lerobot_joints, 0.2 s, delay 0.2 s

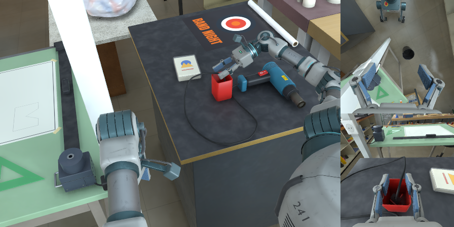R joints 147 114 -127 76 -50 75 -72, 388 -635 1047, 75 54 -38, 58 -81 -1, 40. L joints 128 28 -98 93 -58 98 -115, 443 93 1224, 0 0 -100, 0 100 0, 96. Torso joints 373. Base. Camera 201 455 1868, 26 -68 -68, -96 -28 -9
{"right_j1.pos": 147.2, "right_j2.pos": 114.3, "right_j3.pos": -126.9, "right_j4.pos": 76.2, "right_j5.pos": -50.1, "right_j6.pos": 74.6, "right_j7.pos": -71.9, "right_grip.pos": 42, "left_j1.pos": 128.3, "left_j2.pos": 28.3, "left_j3.pos": -98.2, "left_j4.pos": 93.3, "left_j5.pos": -57.6, "left_j6.pos": 97.6, "left_j7.pos": -115.0, "left_grip.pos": 100, "t1.pos": 373.5, "forward.pos": 0.0, "left.pos": 0.0, "turn_left.pos": 0.0}

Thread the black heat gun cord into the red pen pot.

{"right_j1.pos": 143.9, "right_j2.pos": 114.0, "right_j3.pos": -115.2, "right_j4.pos": 71.0, "right_j5.pos": -51.3, "right_j6.pos": 85.2, "right_j7.pos": -71.0, "right_grip.pos": 92, "left_j1.pos": 128.4, "left_j2.pos": 28.2, "left_j3.pos": -98.1, "left_j4.pos": 93.1, "left_j5.pos": -57.5, "left_j6.pos": 97.8, "left_j7.pos": -115.1, "left_grip.pos": 100, "t1.pos": 371.8, "forward.pos": 0.0, "left.pos": 0.0, "turn_left.pos": 0.0}
